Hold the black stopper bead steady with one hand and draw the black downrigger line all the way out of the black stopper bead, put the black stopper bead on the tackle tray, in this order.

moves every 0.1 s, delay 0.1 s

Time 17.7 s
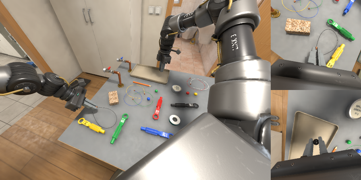C546 R544609403499600499520499402018e570511350 L444613325557582505510499400006e377527269 E469546

R501524500 L500514504
R500516500 L499506502
R499510500
R499504500
R500501499
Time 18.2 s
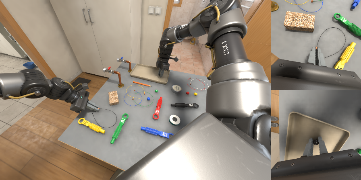C546 R545621404500600500519500402018e570518354 L443620328557582505510500400006e378532271 E469546

hold
L500500500
R500500500500500500516 L500500500500500500519
hold
hold
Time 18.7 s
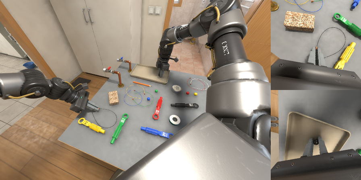C546 R545621404499600500519500402019e570518354 L443620328557582505510500400006e378532271 E469546

hold
hold
hold
R500499500 L499499500
R500492500 L496492499
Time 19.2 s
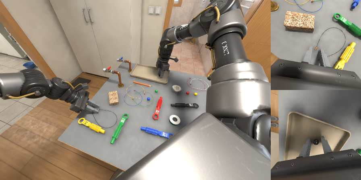C546 R545621404499600500519500402034e570518354 L443620328557582505510500400025e378532271 E469546

R500483500499500499500 L492483498
R500471500 L487471498
R500462500 L484462498
R500455500 L487456499500501500500
R500454500 L492455499e501471486
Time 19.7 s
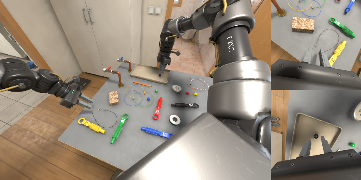C546 R545607404500600499519499402034e570512351 L437607327557582506510500400025e376524266 E469546

R500464500 L496465499e503475489
R500475500e499490494 L498476500e502485492
R500488500 L499488500e500494496
Le500498499
hold
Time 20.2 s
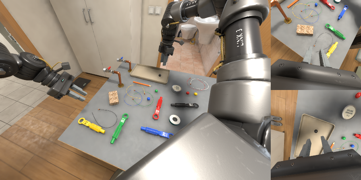C546 R545593404500600499519499402034e569504347 L436592327557582505509500400025e376514262 E469546

hold
hold
hold
hold
hold
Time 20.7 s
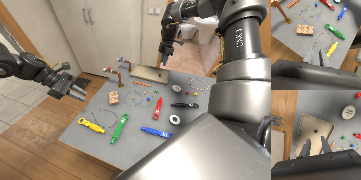C546 R545593404500600499519499402034e568504347 L436593327557582505509500400025e376514262 E469546

hold
L500500500
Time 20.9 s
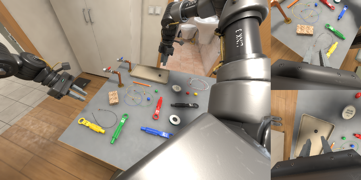C546 R545593404500600499519499402034e568504347 L436593327557582505509500400025e376514262 E469546

done
